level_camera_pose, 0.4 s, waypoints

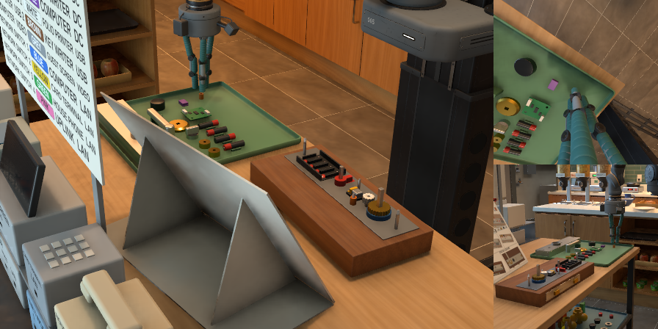R -109 704 1670, 0 100 0, -26 0 97, 15. Camera 1567, 0 49 87, 100 -1 0
R473676667500600500474500597015

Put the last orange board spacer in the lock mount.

R473680667499600500474500597024
